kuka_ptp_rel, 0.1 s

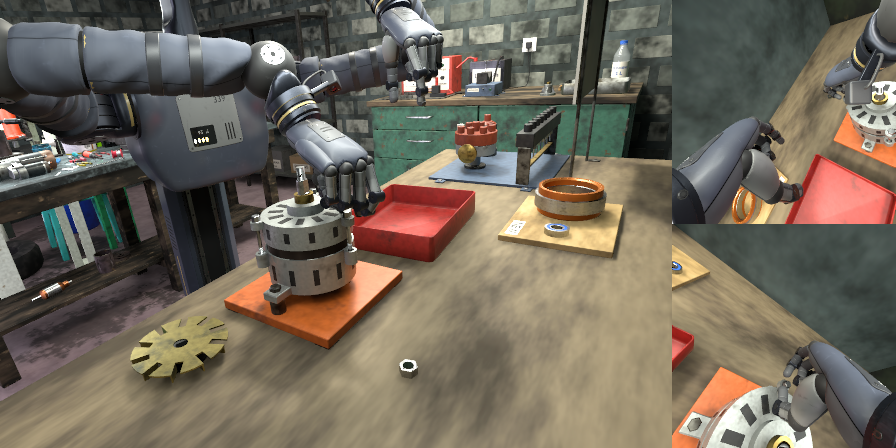R joints 107 23 -104 98 69 -66 71, 583 -16 140, 0 0 -100, 98 19 0, 6, tips 17 32 106, 18 63 108, 6 43 72, -10 40 62, -22 39 56. L joints 97 50 -64 113 79 -92 46, 511 180 274, 0 0 -100, -97 25 0, 45, tips 15 -6 125, 15 -87 125, 6 -44 74, -10 -40 66, -21 -39 60. Torso joints 609. Camera 1002 -344 345, -75 55 -37, 62 78 -9

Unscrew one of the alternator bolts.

R: PTP_REL {A1 0.00, A2 -0.05, A3 0.00, A4 -0.03, A5 0.00, A6 -0.02, A7 0.01}
R: GRIP(5.8)
R: SET_middle({middle_x 0.0, middle_y -0.5, middle_z 2.2})
L: PTP_REL {A1 -0.02, A2 0.05, A3 0.02, A4 0.01, A5 0.01, A6 0.02, A7 -0.03}
